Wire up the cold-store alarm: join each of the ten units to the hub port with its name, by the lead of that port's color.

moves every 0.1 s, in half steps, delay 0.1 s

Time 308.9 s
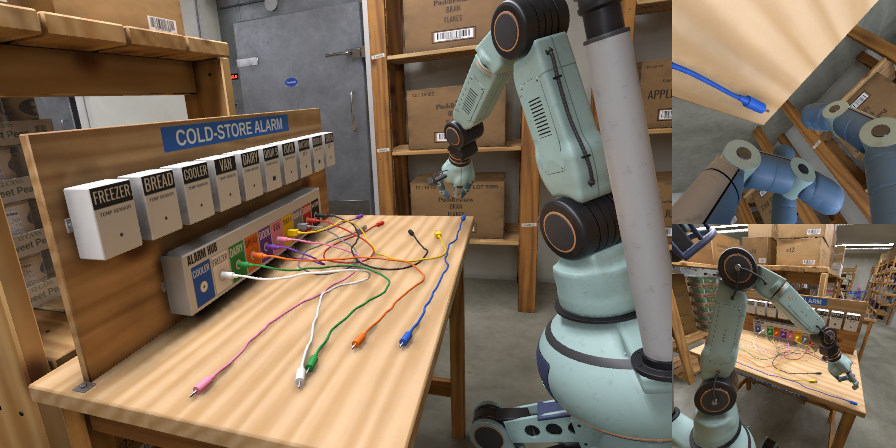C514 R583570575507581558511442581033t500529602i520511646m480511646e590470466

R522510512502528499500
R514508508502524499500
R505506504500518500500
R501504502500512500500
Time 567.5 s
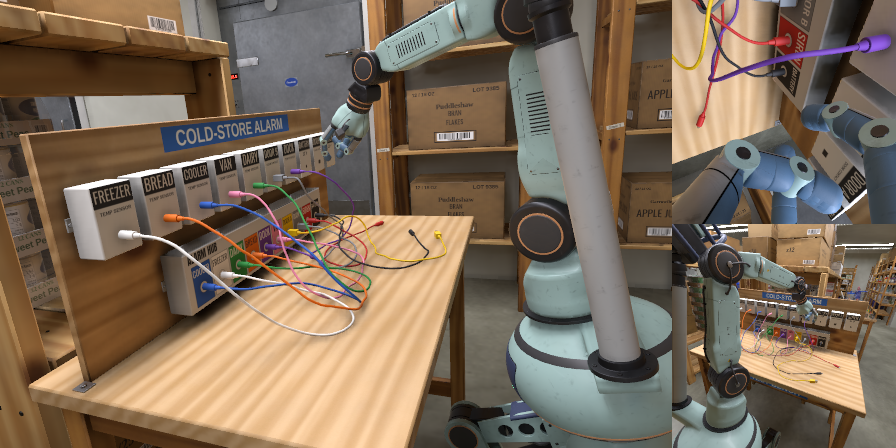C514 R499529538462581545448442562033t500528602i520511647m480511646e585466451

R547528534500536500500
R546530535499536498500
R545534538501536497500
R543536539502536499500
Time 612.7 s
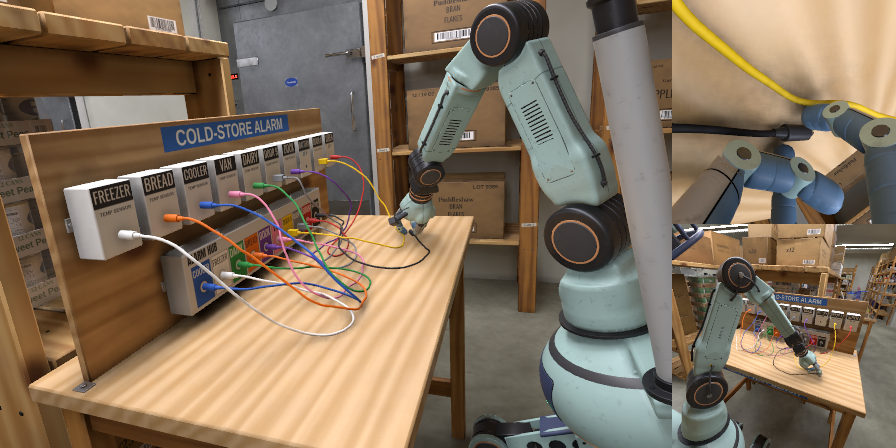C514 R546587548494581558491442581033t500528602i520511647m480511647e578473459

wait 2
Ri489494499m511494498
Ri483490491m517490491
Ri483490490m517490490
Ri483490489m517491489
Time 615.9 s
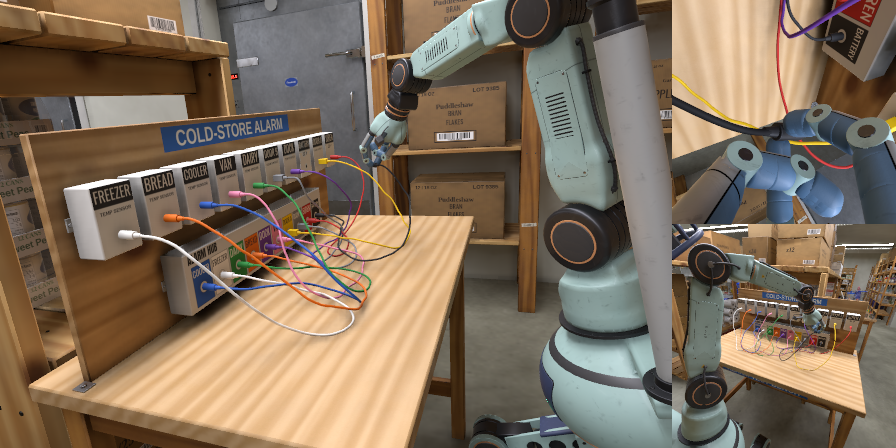C514 R519534546463582543445443561017t500527600i511502642m489501642e587468446

R419474544501462502500
R425482542499464503500
R438492537499468503500
R446498531501470502500
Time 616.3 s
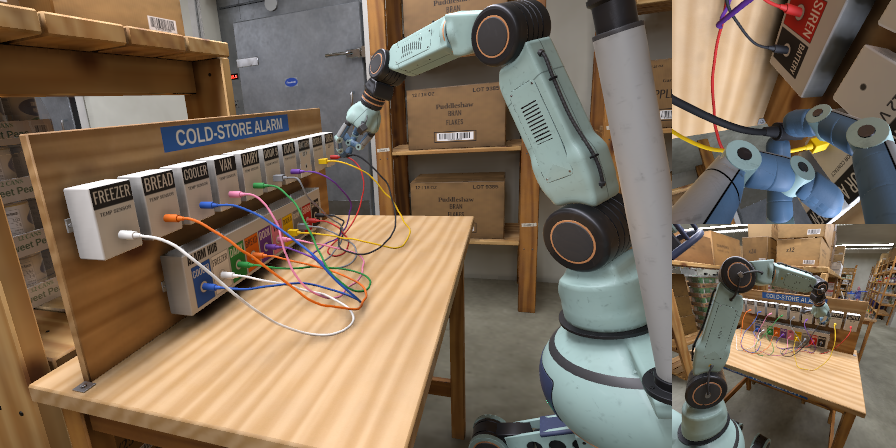C514 R502528555452582530430443544017t500528600i511502642m489501642e578474462

R463502521500478500500
R477504512500486500500
R489502505501492502500
hold
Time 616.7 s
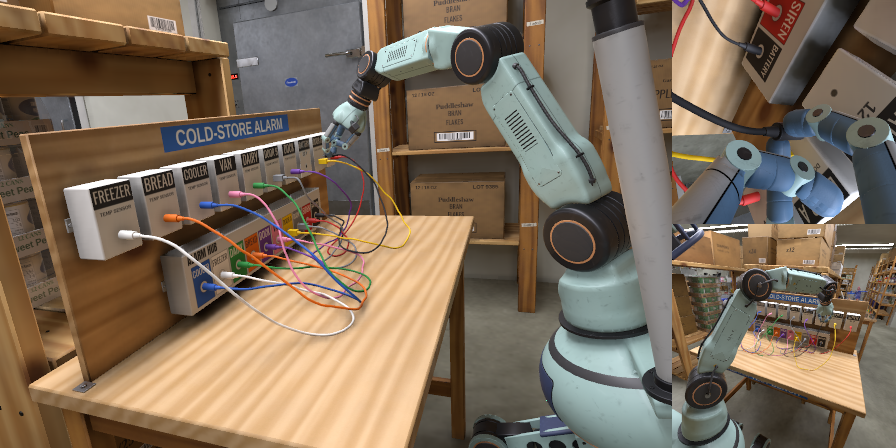C514 R493528560448583522424443531017t500527601i511502642m489501642e572480473

R500500500
hold
R498502501
R491508496
R482514490
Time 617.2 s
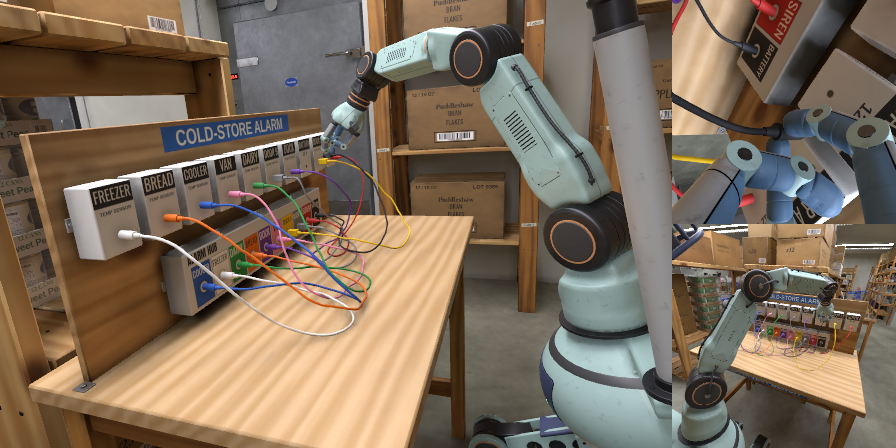C514 R492528560447582521424443530017t500528600i511502642m489501642e572480473

R474520485
R472522485499498498500
R471520488
R475512494
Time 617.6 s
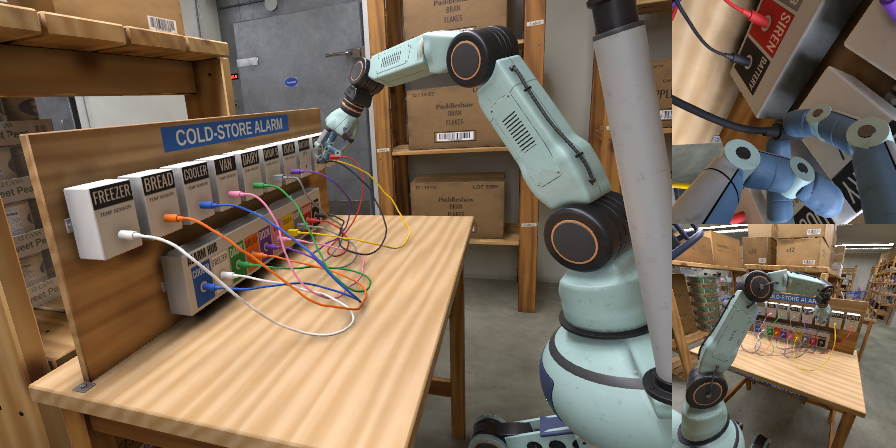C514 R487533557447582521423443530017t500527600i511502642m489501642e570481473

R483506499
R488502503
R489500505
R489500505
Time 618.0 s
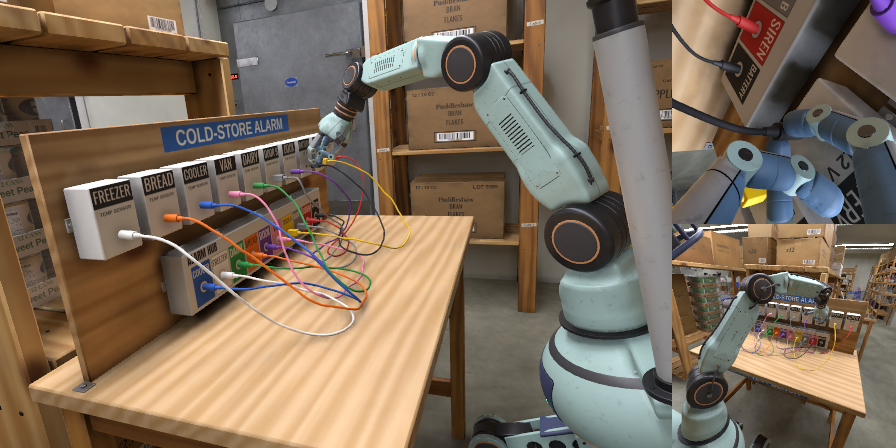C514 R483534557447583520423444530017t500528600i511502642m489501642e568483474

R489500505
R490500504
R492500503
hold
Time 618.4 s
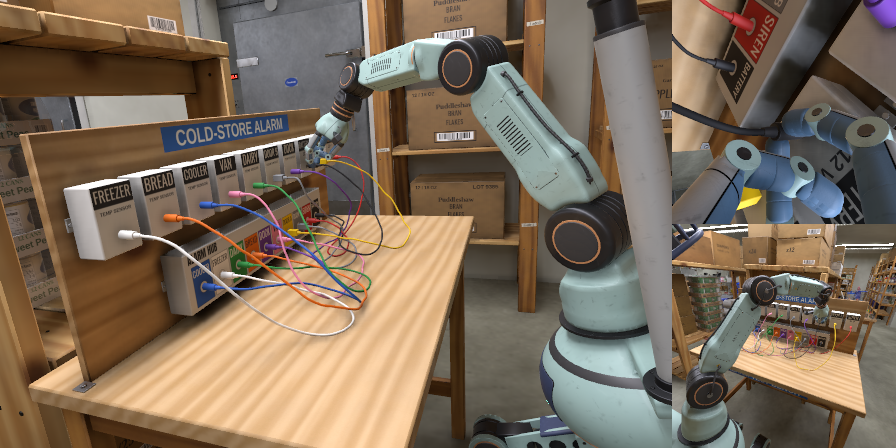C514 R481534557447583520423444530017t500528600i512500641m489500641e567484476

hold
hold
R492500503
R490500504
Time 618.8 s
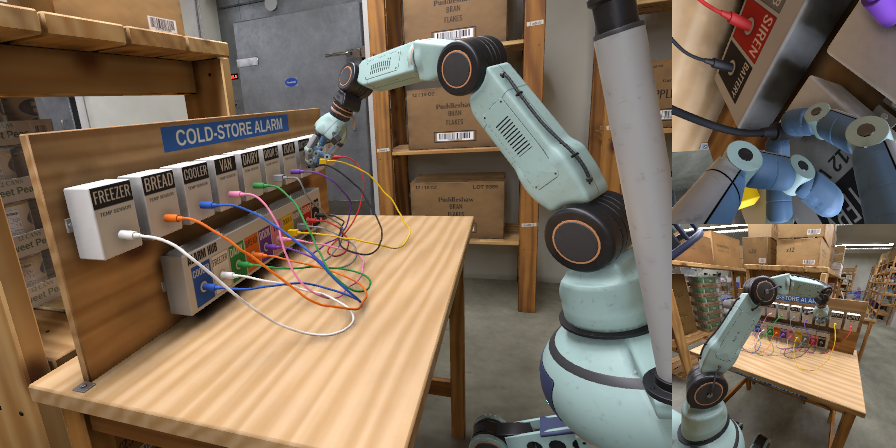C514 R481534557447583520423444530017t500527600i512500641m489500641e566484476

R490500504
R490500504
hold
hold
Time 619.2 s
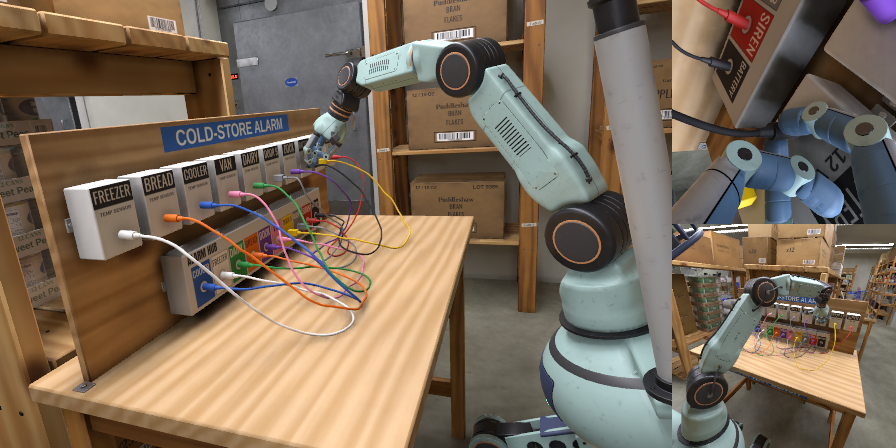C514 R480534558447583520423444530017t500528600i511498640m489499640e566485477

R497502499
R499502498
R500500500
R500500500
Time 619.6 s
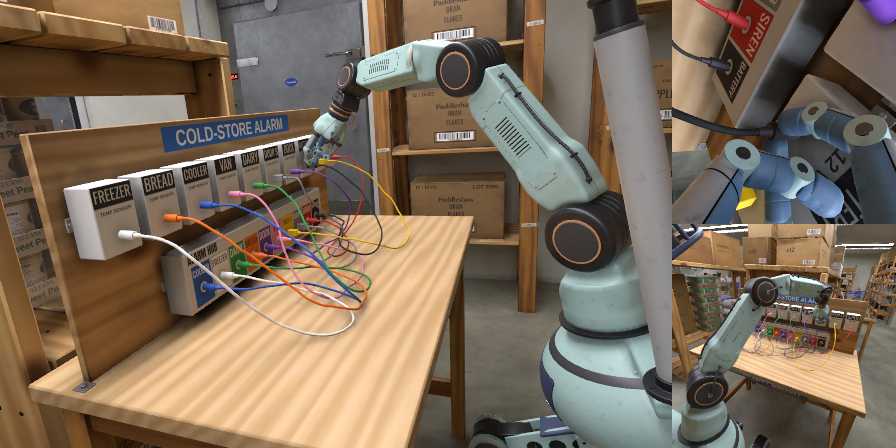C514 R480534558447583520423444530017t500527600i511498640m489499640e566485476

hold
hold
Ri508505499m492505499
hold
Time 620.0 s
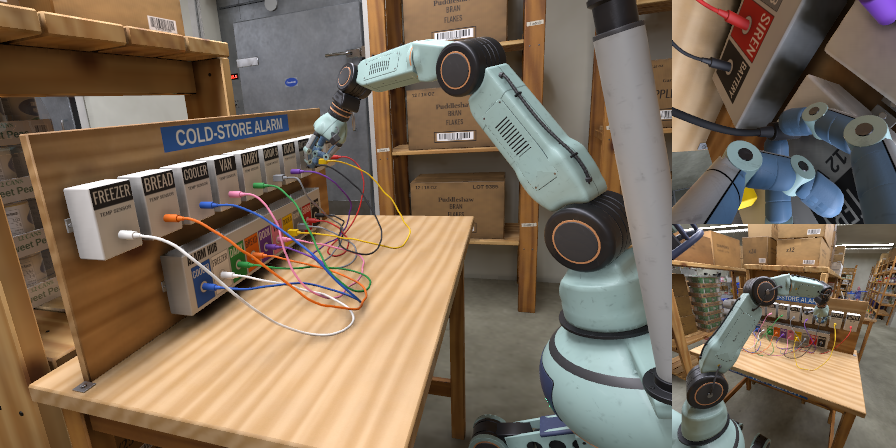C514 R480534558447583520423444530017t500528600i511499641m489500641e566485476

Ri508504499m492504499
Rt500501501i511507502m488507502
Ri506508505m494507505
Rt500501502i501507505m499505505
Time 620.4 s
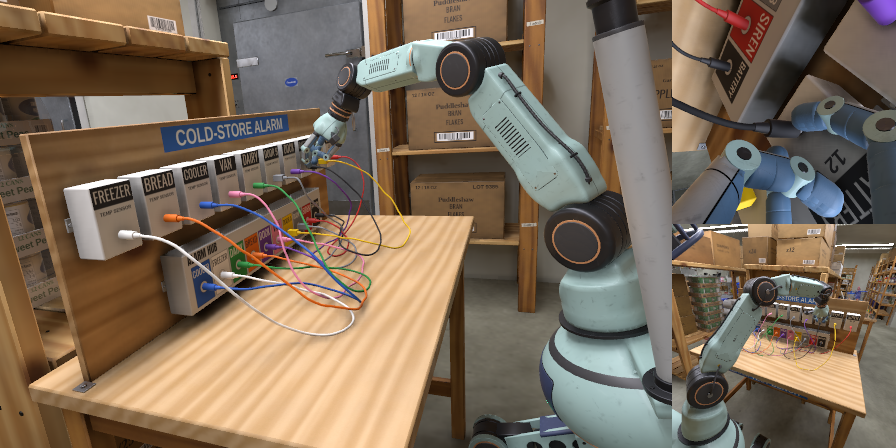C514 R480534558447582520423443530032t500528601i521505640m479506640e566485476

Ri497504503m503503503
Ri497502503m503501503
hold
hold
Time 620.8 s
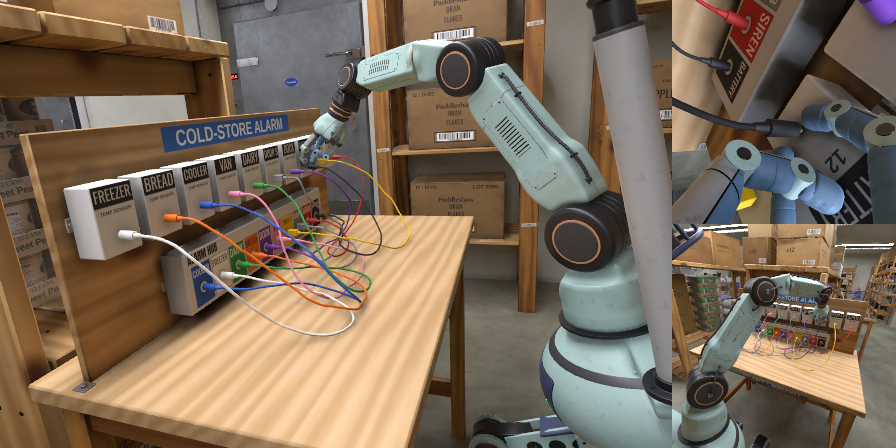C514 R480534558447582520423443530034t500529602i520511645m480511645e566485476

hold
R511504498500498500500i499500501
R522508493501498502500i498501501
R528510492i499500500
R526510493501498502500t500500499
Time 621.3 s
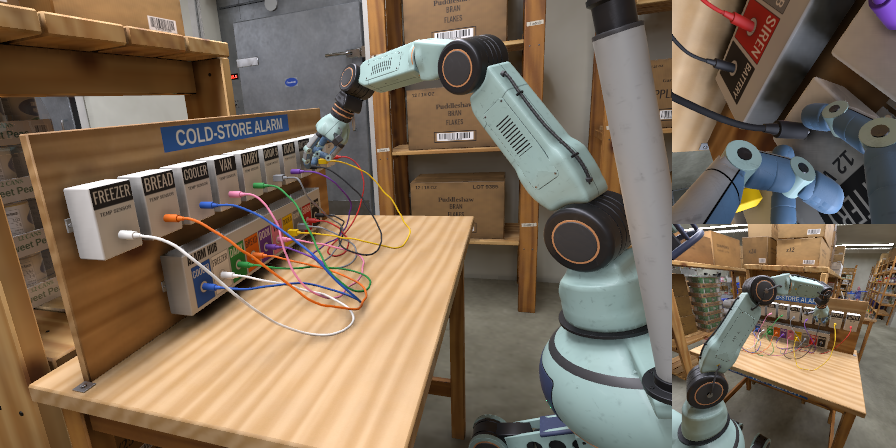C514 R482535557447582520423443529034t500529603i520511647m480511646e567483475

R515508498
Rt500499500i501500500
Rt500500501
hold
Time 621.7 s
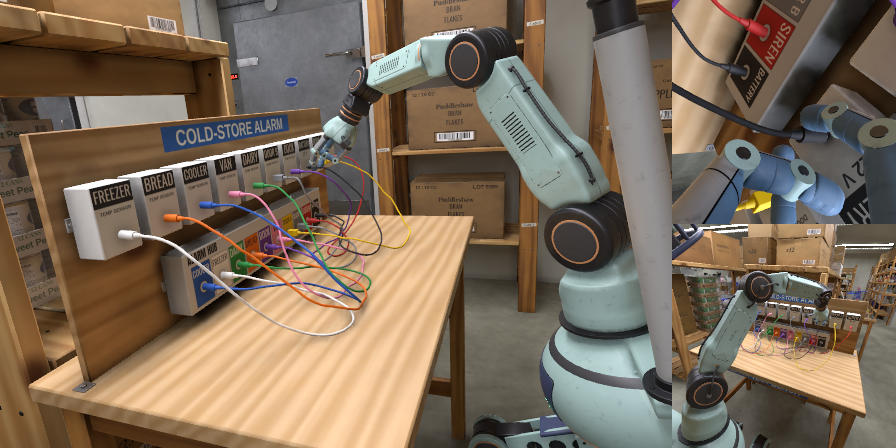C514 R486537556446581520423442528033t500529602i519511647m480511646e570481473

Ri498498500m503499500
Rt500500499i494497498m506497498
hold
Ri494497497m506497497
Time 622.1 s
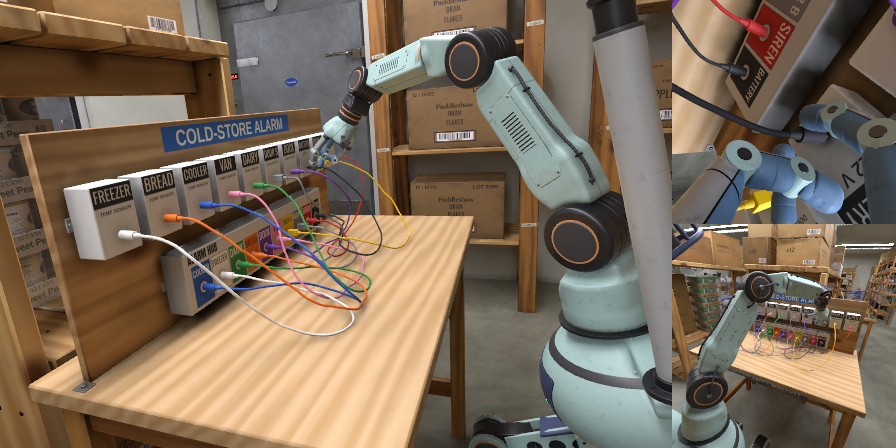C514 R486537556446582520423442528031t500529603i518510646m482510646e570481473

Ri495497497m506497497
Rt500500501i495497497m506497497
Ri495497497m505497497
Ri495497497m505497497
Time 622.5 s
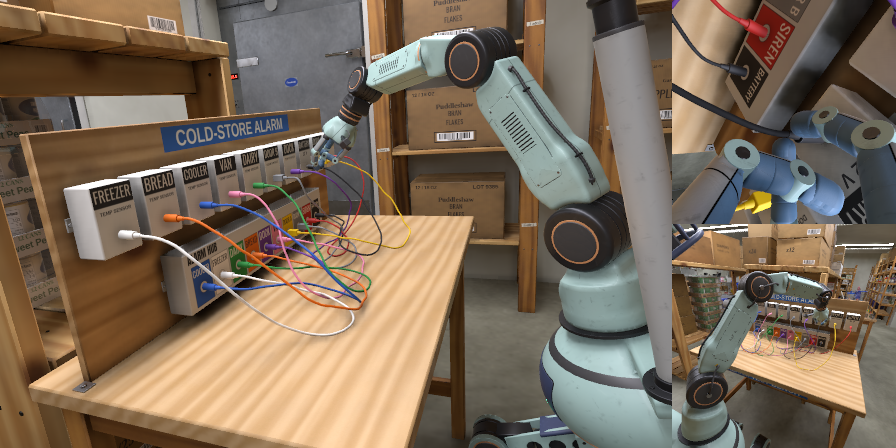C514 R485537556446582520423442528021t500529602i512507643m489506643e570481473

Rt500500499i495497497m505497497
Ri494497497m505497497
Rt500499499m505498497
Rt500498500
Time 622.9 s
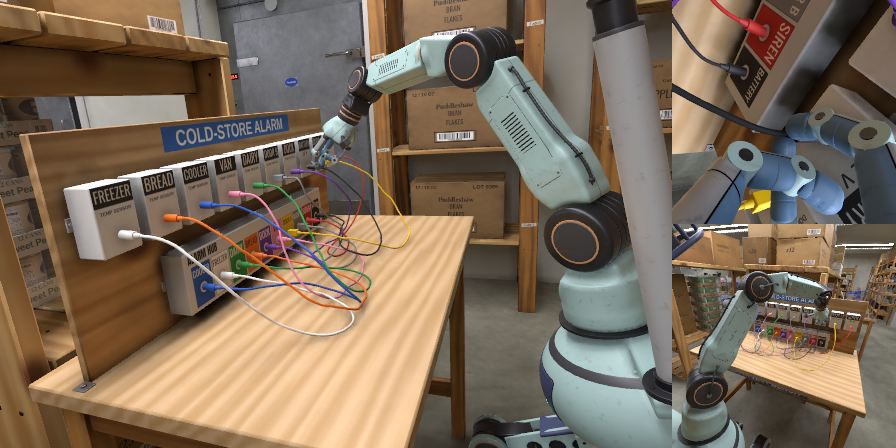C514 R485537556446582520423442528016t500528602i510505642m492504641e570481473

Ri495499497
R500498500t500499499
R489494502t500500497
R479490504
R471490506i496501499m505501498
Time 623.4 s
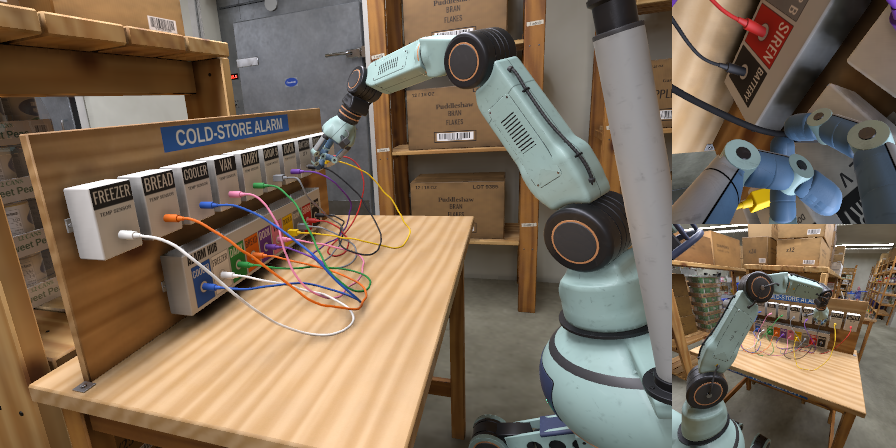C514 R485536556446582520423442528014t500527601i509503641m492502640e569482473

R467494511i497505501m503504500
R462496515i500507502m500506502
R461498513
R465500512
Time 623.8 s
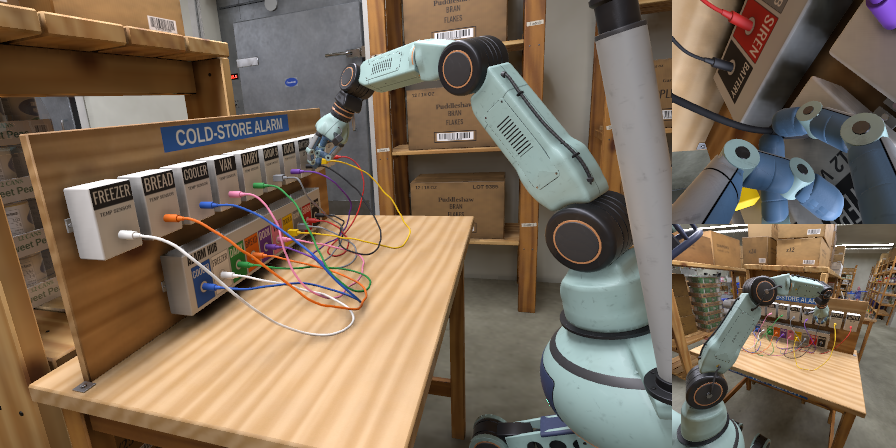C514 R481534558447582520423443528018t500527599i511493637m492493636e566485476

R477504508
R492506503t500500498
R505506497i499510504
R515506493m500508504
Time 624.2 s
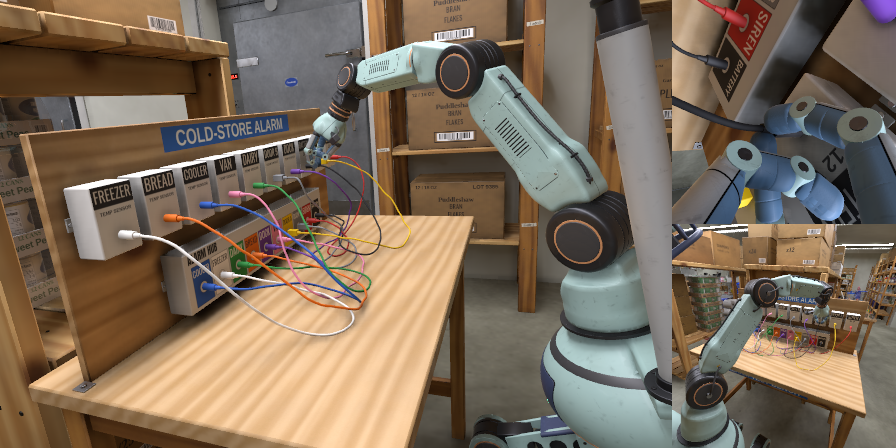C514 R480534558446582520423443528021t500527598i511489636m492490635e566485477

R517506494i499504501m500504502
R511504495t500500501i497500499m502500499
Rt500500502i498498499m502497498
R502500499
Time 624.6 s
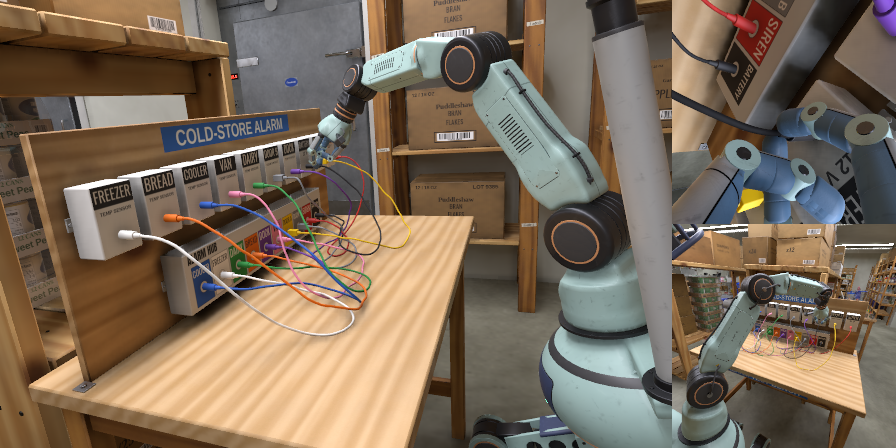C514 R482535557446582520423442528016t500527597i511497639m491497638e568482474

hold
Rt500501502i504503501m494503503
Rt500500499i503502500m497503500
Ri503503500m497503500
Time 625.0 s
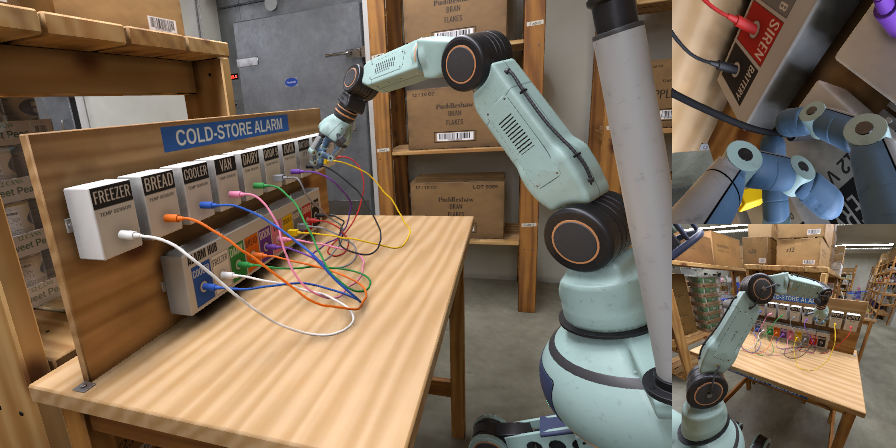C514 R483535557446582520423442528018t500527600i512497639m490497639e568482474

Rt500499499i503505502m496505502
Rt500499499i505509504m495508504
Ri505509504m495509504
Rt500501500i503507503m496508503
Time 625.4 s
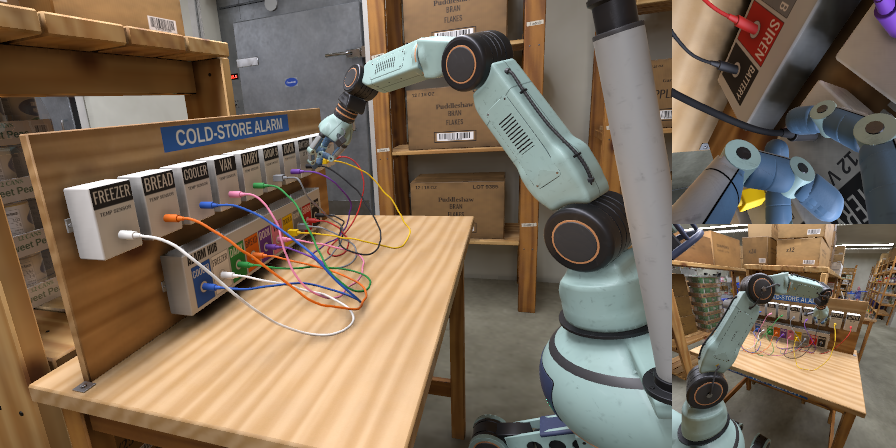C514 R483535557446582520423442528023t500527598i516504641m485503641e568482474

Rt500501501i501505503m498505503
hold
Rt500501502i501502502m499501502
Rt500501502i502502502m498501502
Rt500501503m498501502
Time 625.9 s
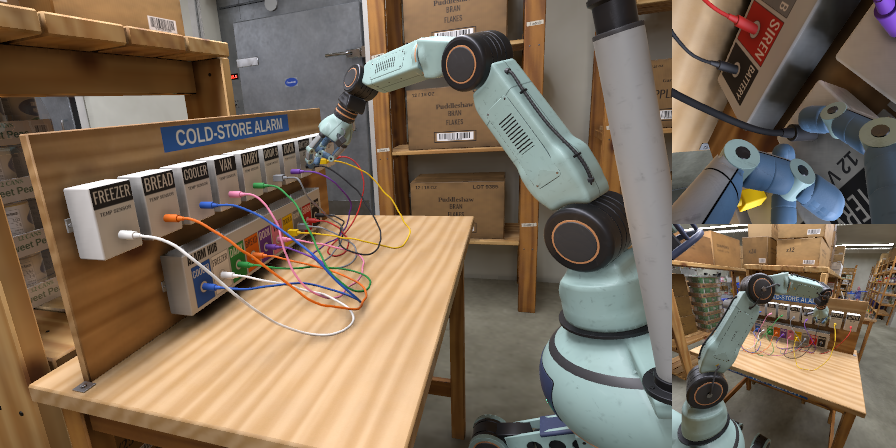C514 R483535557446582520423442528032t500528600i519511646m481510646e568482474

hold
R502496499t500500502
R508480497
R520462494
R544458484
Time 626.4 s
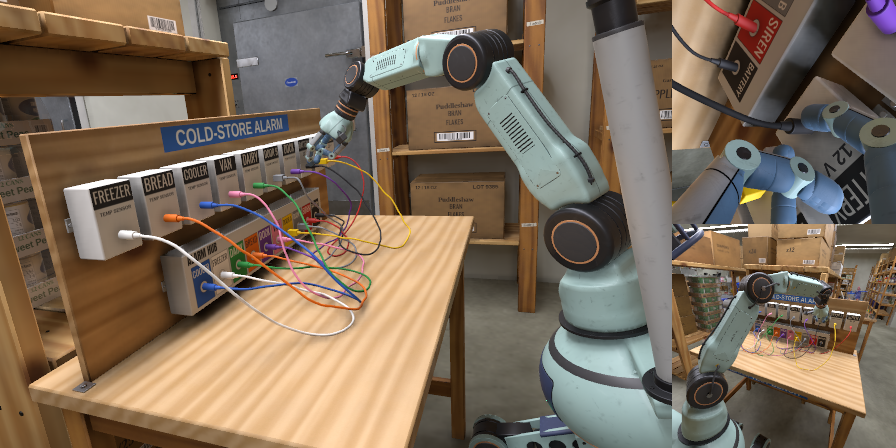C514 R484532556446582520423442528033t500528603i520511646m480511647e569482473

R567462475
R584468468
R592476466498500501500
R596482465
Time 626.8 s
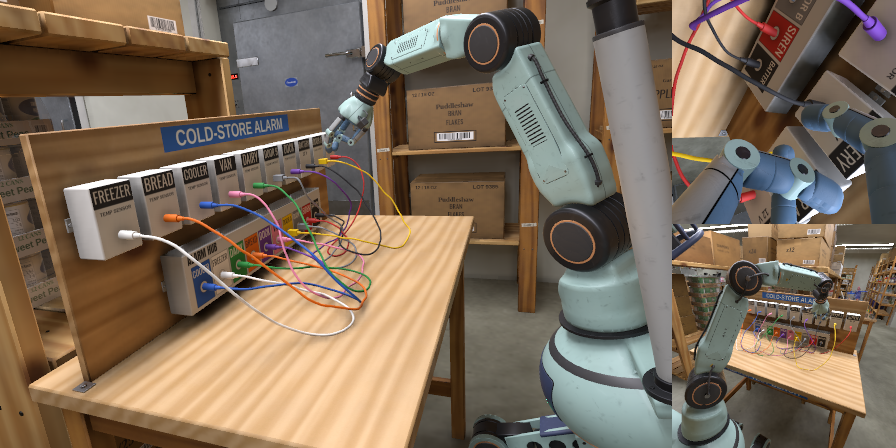C514 R500524550445581520424442528033t500528603i520511646m480511647e577475465

R595488466
R585502470
R576512474
R555514479
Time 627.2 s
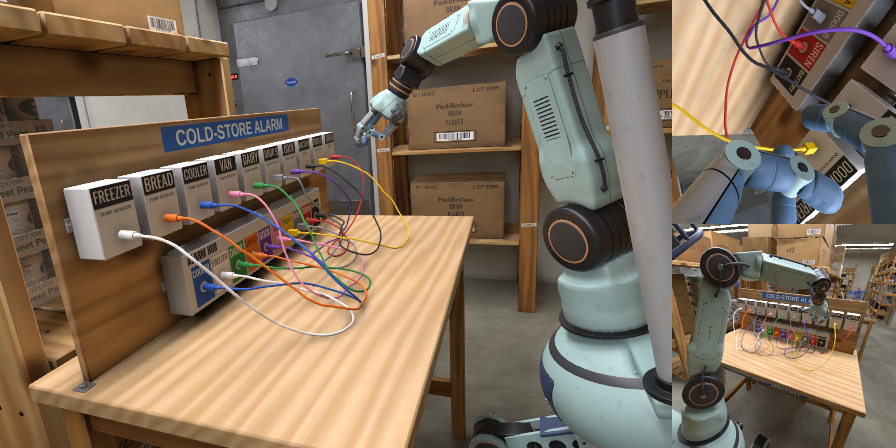C514 R519523543445581520424441528033t500528603i520511646m480511647e585469451

R538508485
R520504494
R506502498
hold
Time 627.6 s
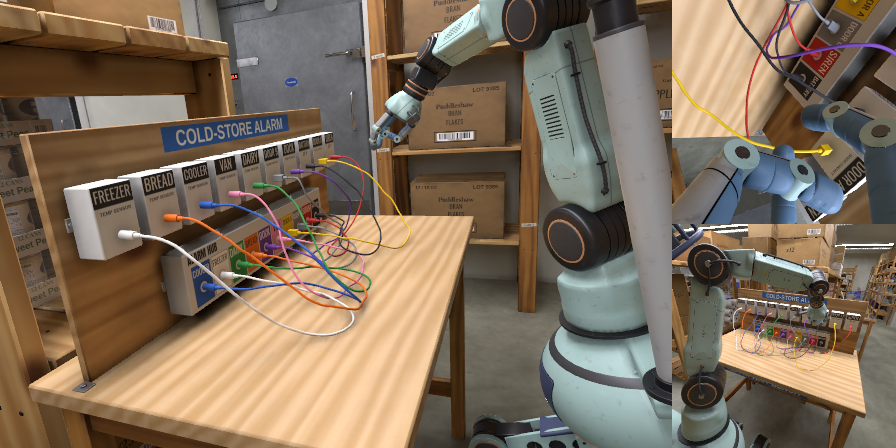C514 R526525541445581520424441528033t500528603i520511646m480511647e587468446

hold
Rt500496508i505502500m496503500
Rt500494513i507504501m493504501
Rt500494513i508505502m492505502
Rt500493513i508505502m492505502
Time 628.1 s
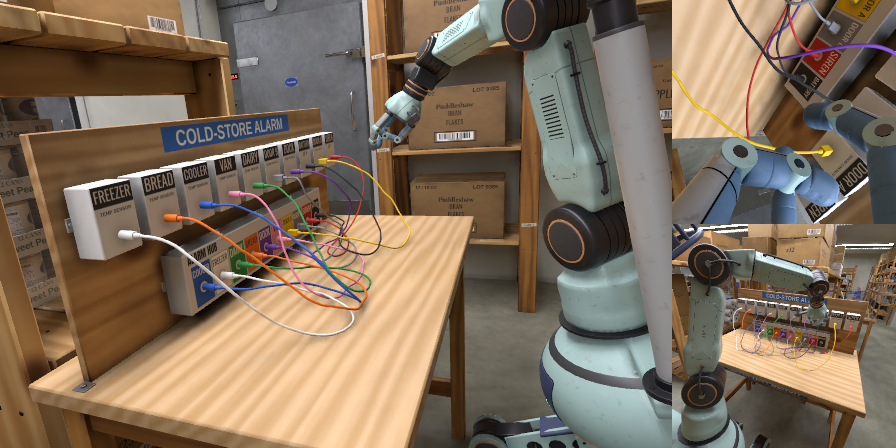C514 R526525541445581520424442528036t500525609i523513647m477513647e587468446

Rt500491513i508505502m492505502
Rt500491511i509505501m492505501
Rt500490510i509505501m491505501
Rt500489511i509505501m491505501
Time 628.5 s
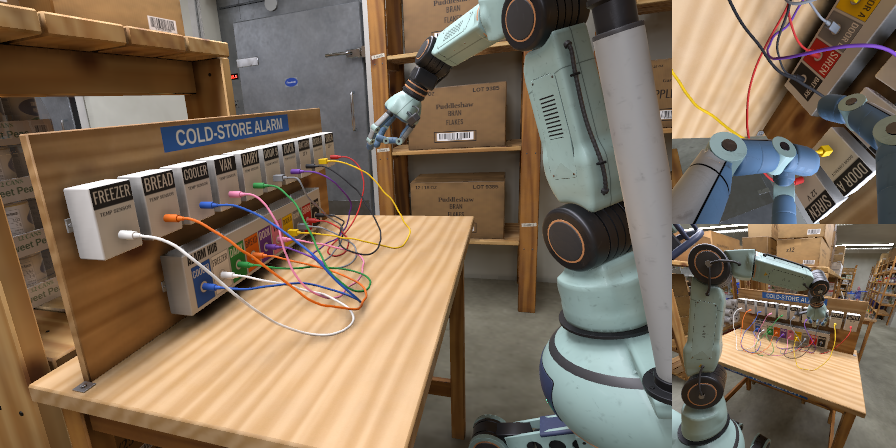C514 R526525541445581520424442528044t500516625i532519649m468518649e587468446

Rt500489511i509505501m491505501
Rt500488510i509505500m491505500
Rt500487509i509505500m491505500
Rt500487509i509505500m491505500
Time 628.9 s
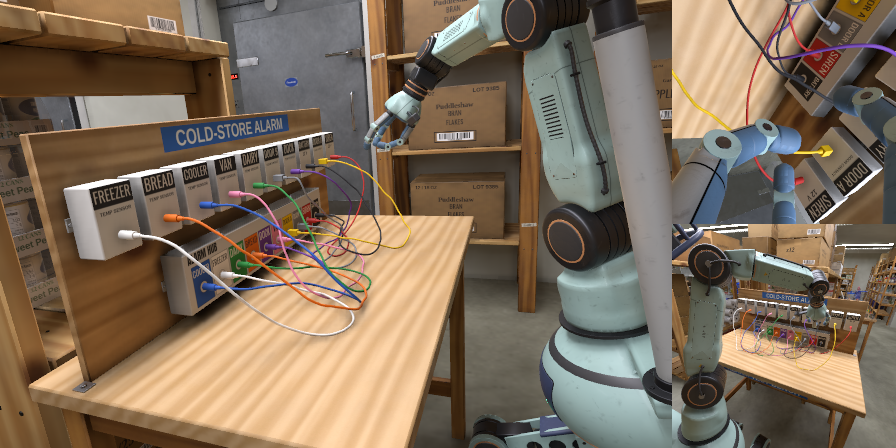C514 R526525541445581520424442528051t500503638i542525650m458524650e587468446

Rt500486508i509505499m491505499
Rt500485507i509505499m491505499
Rt500485506i509505499m491505499
Rt500484505i507504499m492505499
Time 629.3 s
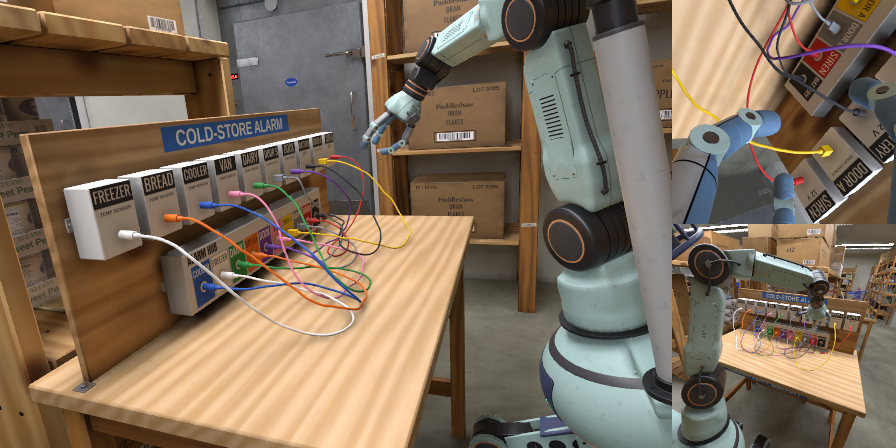C514 R526525541445581520424442528074t500486649i553530649m448530650e587468446

Rt500487503i506503499m494504499
Rt500487502i505503499m495503499
Rt500487501m495503499
Rt500487501i503502500
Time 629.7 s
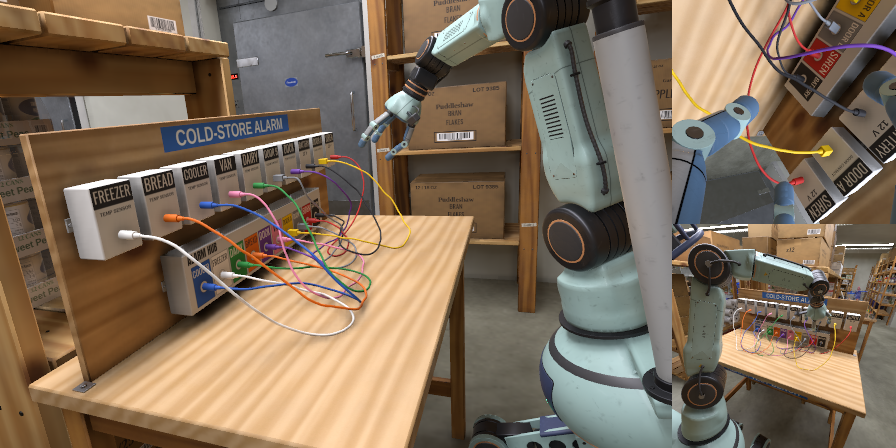C514 R526525541445581520424442528098t500468654i560535648m440535649e587468446

Rt500487501i503502500m497502500
Rt500487500i503502500m497502500
Rt500487499i503502499m497502499
Rt500487499i503502499m496502499
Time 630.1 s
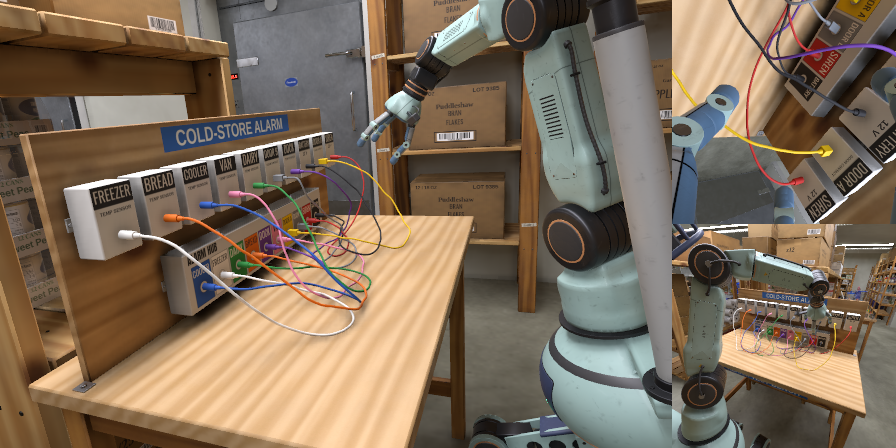C514 R526525541445581520424442528116t500452655i565537648m435538648e587468446

Rt500487498i503502499m496502499
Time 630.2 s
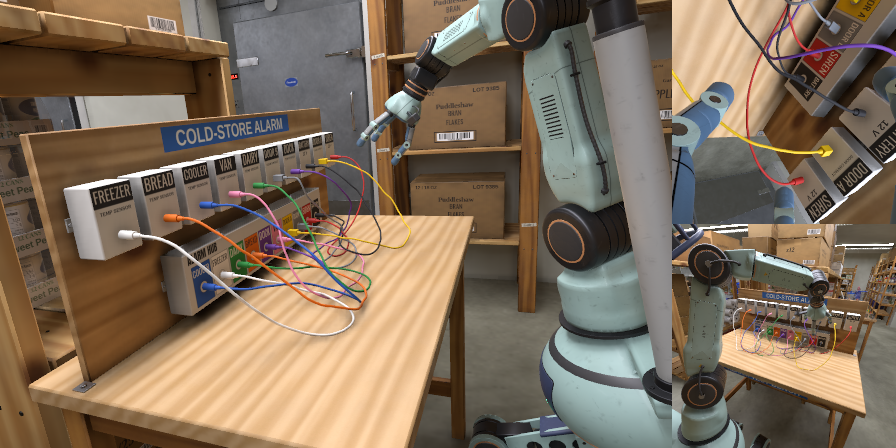C514 R526525541445581520424442528120t500448654i565538648m434538648e587468446

Rt500487498
Rt500487497i502501500m497501499
Rt500487497i502501500
Rt500487496i502501500
Rt500490496i502501499
Rt500493496
hold
Rt500499499
done
